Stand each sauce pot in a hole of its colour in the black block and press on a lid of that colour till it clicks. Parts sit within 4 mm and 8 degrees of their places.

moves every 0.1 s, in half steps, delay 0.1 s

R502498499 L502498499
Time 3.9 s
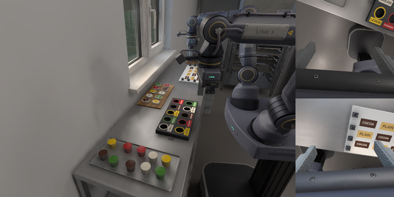C529 R575587552500600500511500599110e647520523 L547575373500600500511500599110e625520365

B500504497
B500514490
B500529480
B500542471
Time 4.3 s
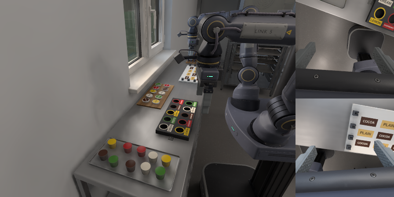C529 R578587550500600499514500599110e649520518 L545575371500600500514500599110e622520360

R502496491 L502502491 B500553463
B500558459
B501560458
B501560457
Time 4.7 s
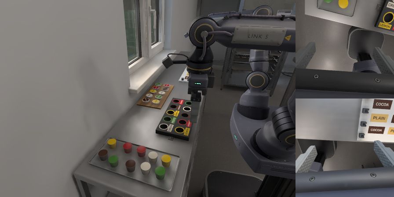C529 R588587534500600500526500597110e655520494 L534575361500600500526500597110e609520341

B501553462
B500546467
B500535475
B500522484
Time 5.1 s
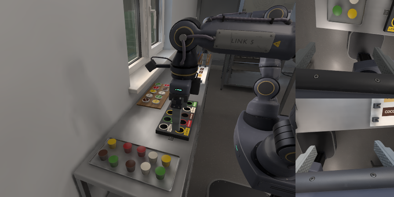C529 R594587521500600500535500594110e657520478 L524576353501600500535500594110e599520329

hold
hold
hold
hold
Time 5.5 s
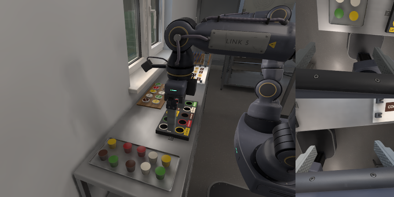C529 R595587520500600500537500593110e658520473 L523575353500600500536500593110e596520325

hold
hold
hold
R482510497501496504460 L496512499501500504460
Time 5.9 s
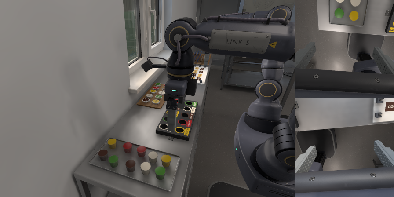C529 R595587519500600500536500593110e658520473 L523575353500600500536500593110e596520325

R458520492500490508460 L487526500502500506460
R433532486500484513460 L478540502502500508460
R419540486500480515500 L472552504505500511500
R408546485503476516460 L470558503506500513460
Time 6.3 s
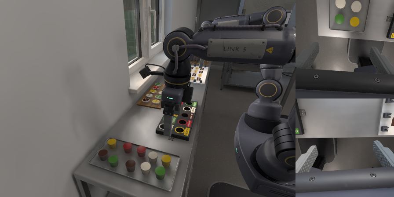C529 R584592517494600500528502596099e654521475 L519582353496600502536500593091e595520325

R403548483503476518462 L470558503504500513465
R400548480502476520500 L468560503504500513500
R403546483501478518500 L466560504506500513500
R403548483501476518500 L467560501506500515500
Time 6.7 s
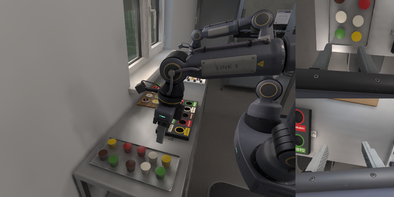C529 R563603514482598499511503599056e644525482 L511595354487599505536500593048e592521326

R401550481501474518500 L468560503506500515500
R401548481502476520500 L468560503504500513500
R401546481502476520500 L466560504504500513500
R408544484501478518500 L468556503506500513500
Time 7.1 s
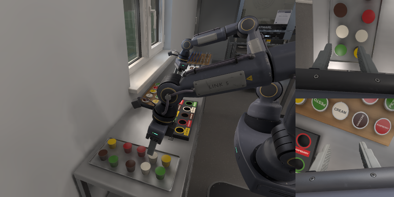C529 R541613510469595495492503600054e631531488 L504609355477597509536500593048e587522327

R414542484501478516500 L471554502506500513500
R431532487500484515500 L478542502503500510500
R451524489501488510500 L486530502502500508500
R476510497502494506500 L494514502
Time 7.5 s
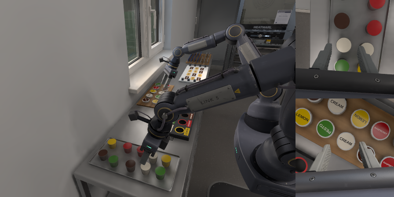C529 R524622507461591490478501597054e620540493 L498619356469595512536500593048e581524328

hold
R502498499
hold
hold
hold
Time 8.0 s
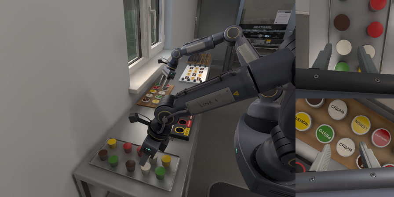C529 R522623506459591490476500597054e618542494 L497621356468594512536500593048e580525328

L502496499
R504496501
hold
hold
hold
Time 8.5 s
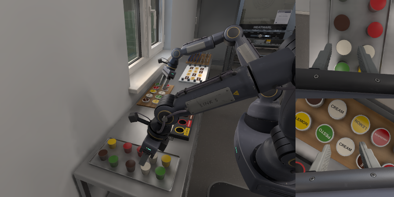C529 R523623507459591490476500597054e618542494 L497620356468594512536500593048e580525328

L502526499
L501552498
L501556498
L501540498
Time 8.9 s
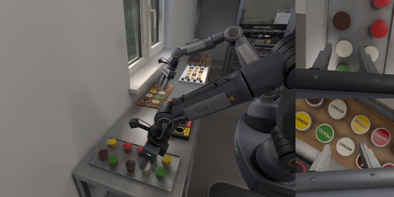C529 R523623507459591490476500597054e618542494 L497627356469594512536500593048e577526329

L504528499
L502516499
L502508499
hold
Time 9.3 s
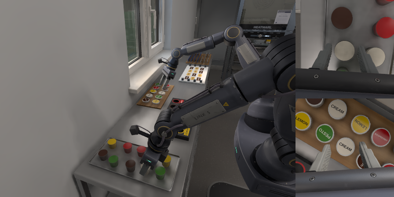C529 R523623507459591490476500597054e618542494 L497633356468594512536500593048e573528329

hold
L502498499500500500487
hold
hold
hold
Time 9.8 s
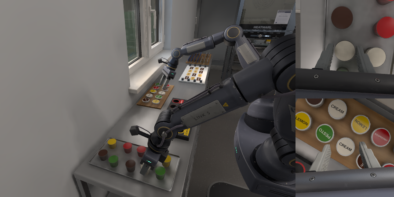C529 R523623507459591490476500597054e618542494 L497633356468594512536500593039e573528329

L502494499
L502472499
L502450501501500502497
L504444507
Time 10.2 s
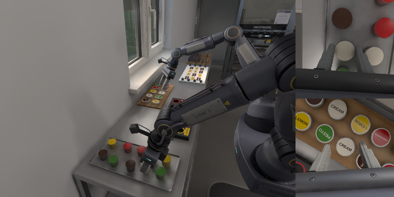C529 R522623507459591490476500597054e618542494 L497630356468594512536500593038e574527329

L511452516500500500500
L523466537
L536482558
L546492578
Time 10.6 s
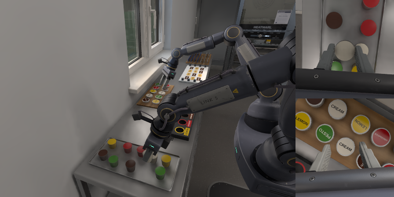C529 R523623507459591490476500597054e618542494 L501621363468594512536500593038e581524330

L553496587
L554498590
L554498590
L554500590
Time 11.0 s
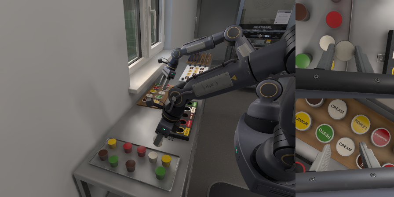C529 R523623507459591490476500597054e618542494 L512620382468594512536500593038e583522336

L556500590
L556498590
L553498589
L553500589
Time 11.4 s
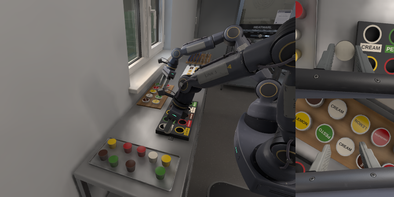C529 R523623507459591490476500597054e618542494 L523620400468594512536501593038e583521342

L553500589
L553498589
L553498589
L554500590
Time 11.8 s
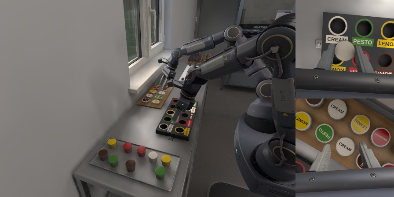C529 R523623507459591490476500597054e618542494 L534621419468594512536501593038e583521353

L553498589
R501498498 L553498587
L553498587
L553500587
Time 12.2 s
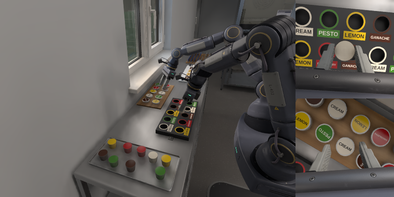C529 R523623507459591490476500597054e618542494 L546621441468594512536501593038e585523371

L549500579
L539498561
L527498542e501514531
L514498521
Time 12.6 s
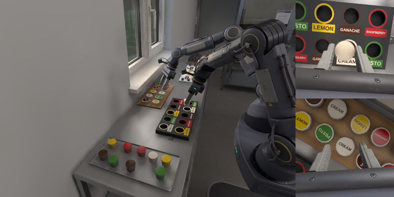C529 R523623507459591490476500597054e618542494 L555621455468594512536501593038e588527382

hold
L501498498
hold
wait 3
L498498494
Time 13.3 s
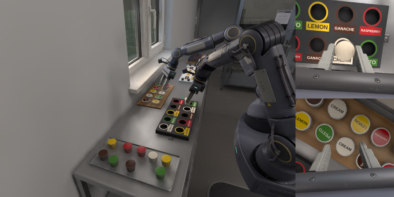C529 R523623507459591490476500597054e618542494 L555621456468594512536500593038e587527382

hold
hold
hold
R501526498 L503524497
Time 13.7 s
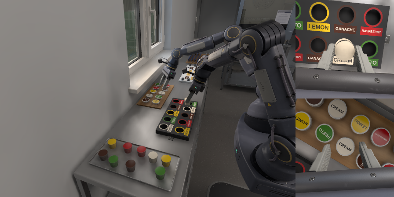C529 R523623507459591490476500597054e618542494 L555621456468594512536500593038e587527382

R501552498 L505550496
R501558498 L503554497
R499542498 L501540498
R501526496 L501526496
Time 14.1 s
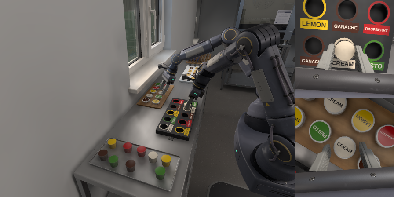C529 R523633507459591490476500597054e616545496 L555630456468594512536500593038e587529385

R501516496 L503516495
R501506498
hold
hold
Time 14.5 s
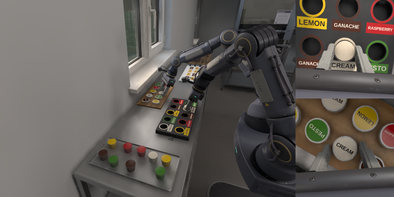C529 R522636507459591490476500597054e615547496 L555633455468594512536500593038e587530387

R501496498500500500490 L502500499500500500511
hold
hold
hold
hold
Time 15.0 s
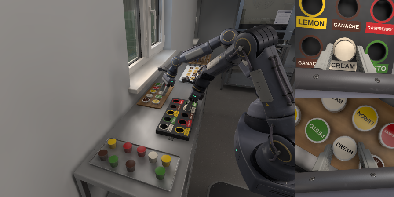C529 R523636507459591490476500597046e615547496 L555633456468594512536501593049e587530388

R501498498
R501488498 L501488496
R501468498 L501468498
R504452493 L496454487
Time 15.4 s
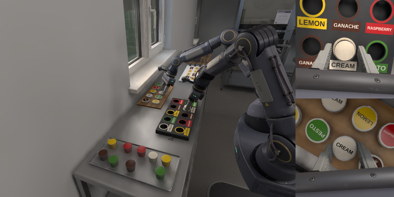C529 R523634507459591490476500597046e615546496 L555632455468594512536501593049e587530387

R509450483500504500500 L489450470
R517456472500508500500 L478458446
R524466462500512500500 L470468426
R529478456500514500500 L465482410
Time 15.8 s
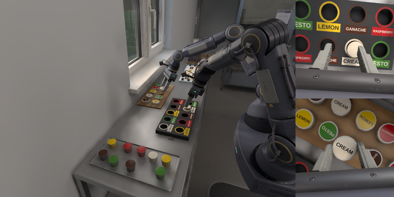C529 R526624502459591492482500598046e620538491 L551621445468594512536500593049e586524374

R529488452500516500500 L461492403
R531496449500516500500 L457498398
R533498449500516500500 L457500396
R533498449500518500500 L457500396
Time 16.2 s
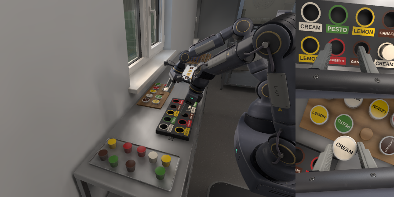C529 R531623493458591496492500600046e624533486 L543621427468594512536500593049e586521362

R531498451500518500500 L460498399
R533498451500516500500 L459498397
R533498451500516500500 L459500397
R533498449500516500500 L457500396
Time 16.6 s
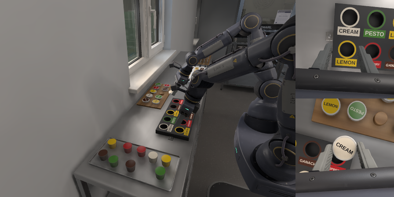C529 R539623481458591503506500600046e629526477 L533621403468594512536500593049e587519343

R533498449500516500500 L457498398
R533498451500516500500 L460498401
R533500451500518500500 L459498397
R533500451500518500500 L457498398
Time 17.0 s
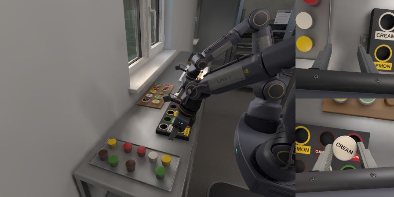C529 R545623472458590507517500599046e632522471 L525621383468594512536500593049e590520334

R533498451499518498500 L458498400
R532498453499516498500 L461500403
R531500455500516500500 L462498407
R528500462500514500500 L468498420
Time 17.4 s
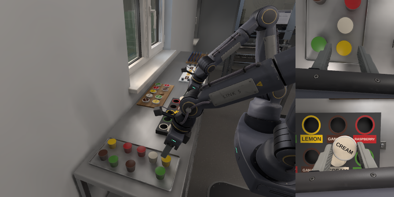C529 R552623460460591513531500595046e635519462 L514621360468594512536500593049e592520327

R523498470500510500500 L475498436
R515498481500506500500 L484498461
L495500485
hold
